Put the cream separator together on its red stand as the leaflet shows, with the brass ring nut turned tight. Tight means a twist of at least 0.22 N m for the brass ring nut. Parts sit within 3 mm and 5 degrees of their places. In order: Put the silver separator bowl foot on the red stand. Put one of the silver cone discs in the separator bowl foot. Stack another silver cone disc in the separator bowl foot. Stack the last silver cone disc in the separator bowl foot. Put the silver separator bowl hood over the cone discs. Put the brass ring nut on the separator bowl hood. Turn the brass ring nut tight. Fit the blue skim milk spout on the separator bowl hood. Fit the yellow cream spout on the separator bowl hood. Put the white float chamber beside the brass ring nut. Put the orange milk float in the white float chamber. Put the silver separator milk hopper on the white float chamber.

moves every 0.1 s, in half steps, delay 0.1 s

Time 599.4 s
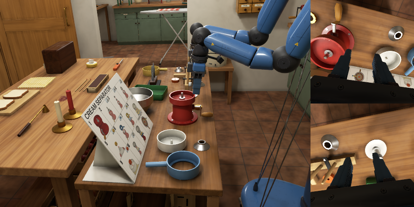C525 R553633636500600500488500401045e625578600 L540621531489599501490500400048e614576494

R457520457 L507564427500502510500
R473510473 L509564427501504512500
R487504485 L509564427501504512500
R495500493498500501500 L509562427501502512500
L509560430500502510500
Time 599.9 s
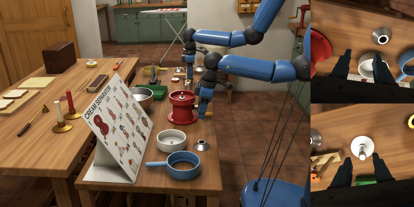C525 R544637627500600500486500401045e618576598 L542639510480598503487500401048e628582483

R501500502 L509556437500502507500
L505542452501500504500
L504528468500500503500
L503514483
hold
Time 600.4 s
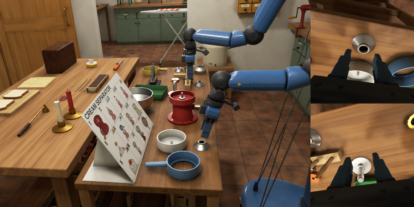C525 R544637628500600500486500401045e618576598 L543651496475597504486500401048e636583479

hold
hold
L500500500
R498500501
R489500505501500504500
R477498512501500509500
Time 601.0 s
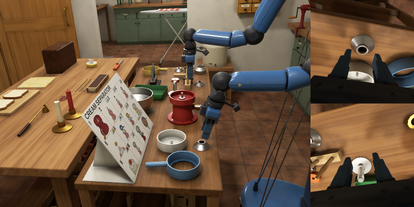C525 R544637628500600500486500401045e618576598 L543651496475597503486500401048e636583479

R461498518503500515500
R447500523503500522500
R444500525504500527500
R447498523504500527500
R460498516503500518500
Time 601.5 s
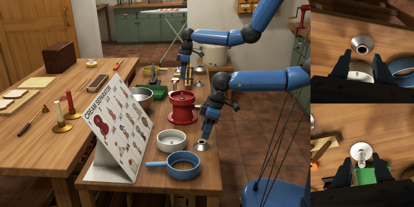C525 R532637633484599503486500401045e615575600 L543651496475597503486500401048e636583479

R474498511501500509500
R487500506501500504500
R497500502
hold
hold
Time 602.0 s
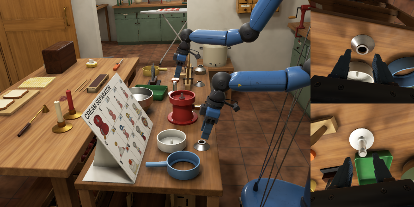C525 R526637636475597504486500401045e614573602 L543651496475597503486500401048e636583479

R497510500
R493524500
R488540501498500501500
R486550500
R488548501
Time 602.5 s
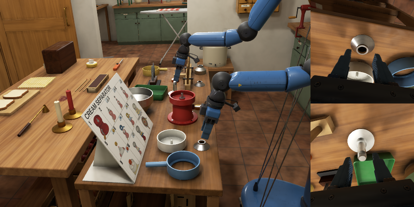C525 R524644636474597503486499401045e612572603 L543651496475597503486500401048e636583479

R491540501
R494526502
R496514501
R497506500
hold
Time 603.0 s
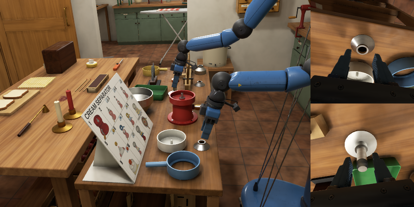C525 R521652636474597503486500401045e606569605 L543651496475597503486500401048e636583479

hold
R503500500500500500460
R501500502500500500460
R500498500500500500460
hold
hold
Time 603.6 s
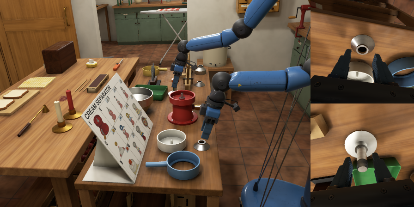C525 R521652636474597503486500401041e606569605 L543651496475597503486500401048e636583479

R500500500500500500466
hold
hold
R500498500
R500486500
R500470500
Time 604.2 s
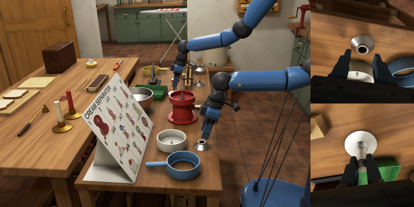C525 R522652636474597503486499401021e606569605 L543651496475597503486500401048e636583479

R501444494501502502500
R504424485501504502500
R506418464500506500500
R507422444500508500500
R509432427500510500500
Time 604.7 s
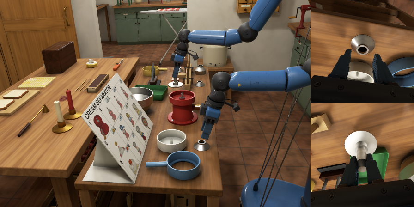C525 R522634631474596505482500402021e612573601 L543651496475597503486500401048e636583479

R510442414499512498500
R511452406499512498500
R512460403500512500500
R514466399500512500500
R513470397498510501500
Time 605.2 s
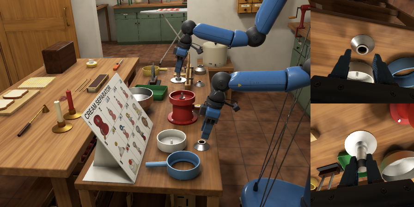C525 R525620606475596508471500404021e618577591 L543652496475597503486500401048e636583479

R513474397498510501500
R513478397500512500500
R513482405500510500500
R512484413499506498500
R509488437499504498500
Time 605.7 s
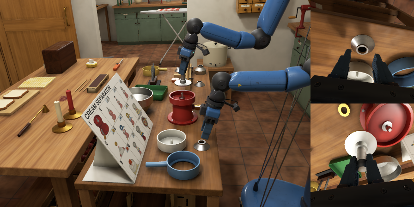C525 R529614578476596510462500408021e620578582 L543651496475597503486500401048e636583479

R505492462
R503496483
hold
hold
hold
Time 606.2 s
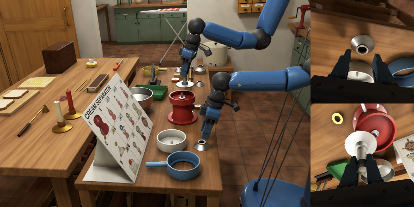C525 R530613571476597510461500408021e620577579 L543651496475597503486500401048e636583479

hold
R496498488
R490498475
R483498463
R480504455
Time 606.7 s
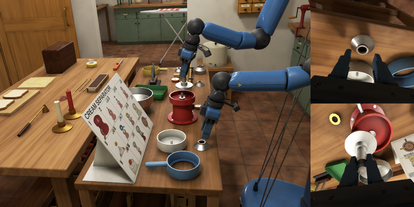C525 R528613567476597511460500408021e619577578 L543651496475597503486500401048e636583479

R486514463498500501500
R491522477
R496530491
R502534499
R503532500
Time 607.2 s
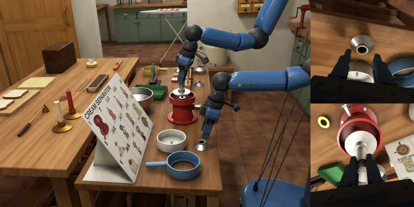C525 R525619560476597510460500408021e615575576 L543651496475597503486500401048e636583479

R500526500
R500516500
R500510500499500498519
hold
hold
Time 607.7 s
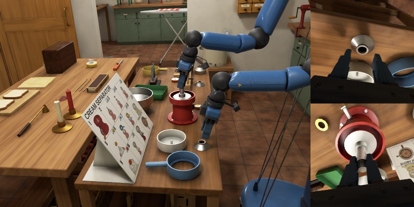C525 R525624561476597510460499408021e616576576 L543651496475597503486500401048e636583479

hold
hold
hold
hold
hold
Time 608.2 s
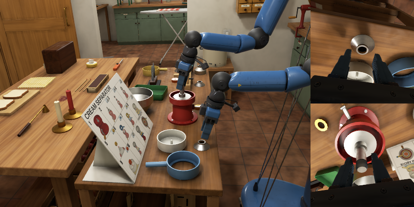C525 R525625560476597509461499408040e616576576 L543652496475597503486500401048e636583479

hold
R503492500 L496512501
R506482498 L491526501
R509466496 L490536500
R511456495 L491540501501500502500
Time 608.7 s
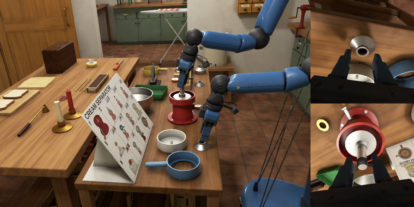C525 R526622560476597509461499408040e616576576 L542655496475597503486500401048e634583480

R511456495 L493530500
R508460497500500500508 L496516501
R504468499 L498506501
R500478500502500499500
L500500500
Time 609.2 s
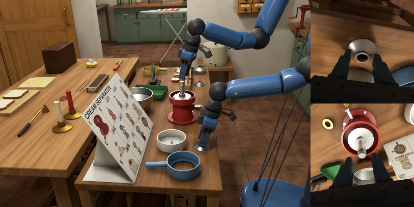C525 R528611559476597509461499408040e617576575 L541661496474596504486500401048e631582480

R500498500
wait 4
L500500500500500500460
L500500500500500500460
L500498500500500500460
hold
hold
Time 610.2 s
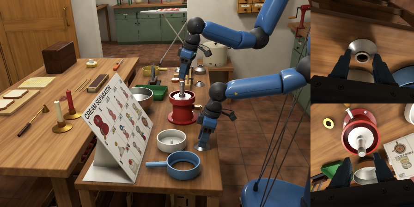C525 R528610559477597510461500408048e616575575 L540661496474596504486500401048e631582480

L500500500500500500465
hold
hold
L502496499
L502484499
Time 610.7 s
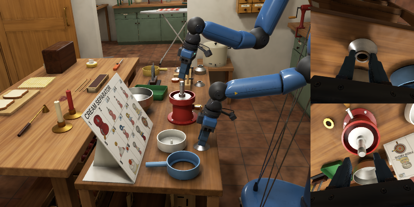C525 R528610559477597510461500408048e616575575 L540661496474596504486500401031e631582480

L500464497
L500444493
L498432477
L496428456
L497430444
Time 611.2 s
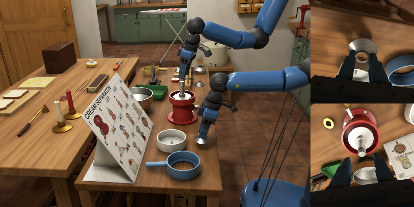C525 R528610559477597510461500408048e616575575 L540649494474596504486500401031e634583479

L496436439
L497450448
L497468465
L499482481
L500492493
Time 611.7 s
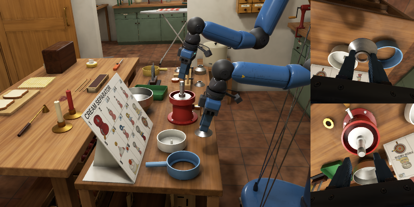C525 R528610559477597510461500408048e616575575 L539634480474596504486500401031e635583478

hold
hold
B500498501
B500492502
B499484505
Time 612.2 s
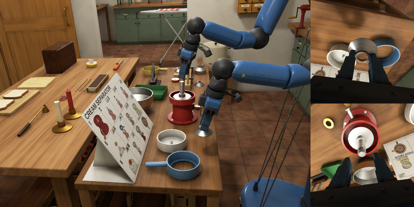C525 R528610559477597510461500408048e616575575 L539633479474596504486500401031e634583478

B498475508
B498467510
B498460511
B498455513
B498450515
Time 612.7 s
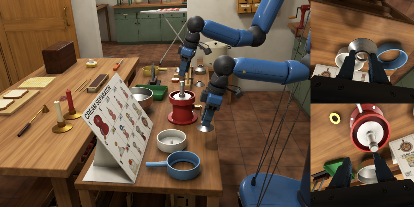C525 R529610570476597509464500407048e616575589 L543633490474596503489500401031e638583492

B498447517
B498444518
B498443518
B498443517
B498444517
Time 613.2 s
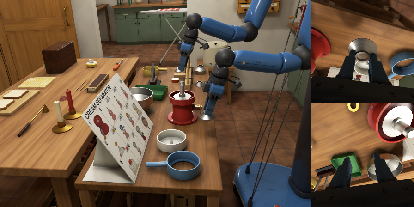C525 R529610591476597508470500405048e615575615 L549633512474596501496500400031e643583520

B498446516
B498450515
B498455514
B498461512
B499467510
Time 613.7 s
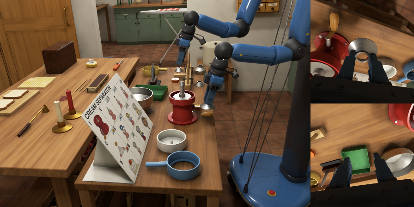C525 R529610612475597506476500403048e613575641 L552633534474596499502500400031e646583548

B499475508
B499483506
L499502496502500499500 B499491503
hold
hold
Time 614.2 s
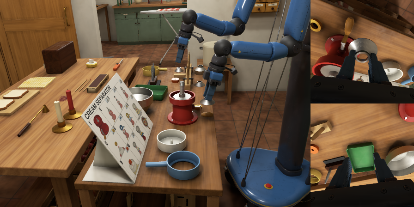C525 R528610621475597505478500402048e611575652 L554633544474597499505500400031e647583560

hold
hold
hold
hold
R501504502 L501504502
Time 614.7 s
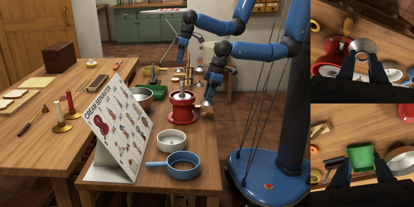C525 R528610620475597505478500402048e611575652 L554634543474597499505501400031e647583559

R500518500e500518500 L500518500e500518500
R500534497e500536500 L500534497e500536500
R500544497e500544500 L500544497e500544500
R500544500e500542500 L500546500e500542500
R500542503e500540500 L501542502e500540500
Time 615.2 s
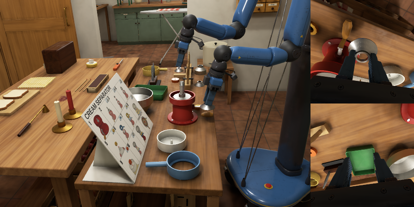C525 R528617620475597505478500402048e611582652 L554641543474597499505501400031e647589560

R501530502e497538500 L501528502e500538500
hold
L500500500
hold
hold
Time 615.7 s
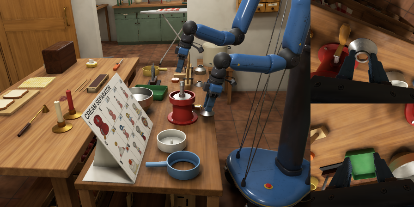C525 R528624620475597505478500402048e611589652 L554647543474597499505500400031e647596560

hold
R500502514 L500488500
R500502532500502500500 L500472500
R502502555500508500500 L498448501500504500500
R506502577500514500500 L498426504500506500500
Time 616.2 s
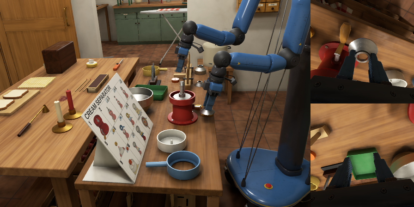C525 R528624624475597506478500403048e612589653 L554644543474597499505500400031e647596560

R506504591500522500500 L492410506500506500500
R504506595500530500500 L487404509500508500500
R506506594500534500500 L479408512500510500500
R506506591500536500500 L470414516502510499500
R505508590502536499500 L462426522502508499500
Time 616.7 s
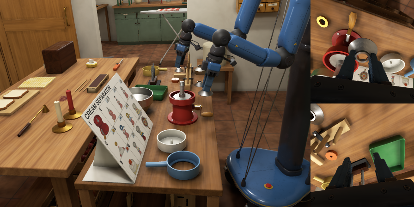C525 R529625648477597510456499410048e617592661 L551620545474596501497500400031e639595558

R505508590503536500500 L456442529500508500500
R505508590501536502500 L448460534500508500500
R505508590500534500500 L439474539500508500500
R508510590502534499500 L434494542500508500500
R508510590502536499500 L436508541500506500500
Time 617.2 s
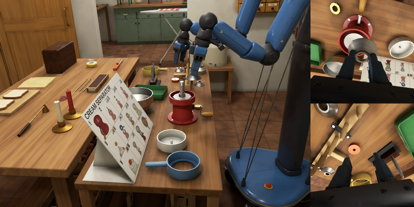C525 R531628673482597518428499431048e618593667 L537606553475597503489501401031e621589558

R507510589500536500500 L452510529
R506510587501534502500 L473508517
R507512589503534500500 L490506507
R508514587500536500500
R507516586500536500500
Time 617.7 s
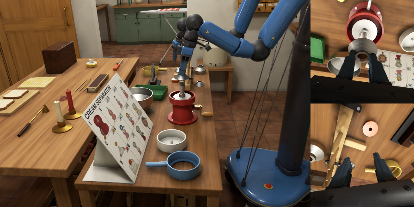C525 R533631698490597523409500459048e616592673 L526608561475597504487501401031e613585560

R507518586502534499500
R506520587503534500500
R506524587501536502500
R506530584500536500500
R506536581500532500500 L500498500
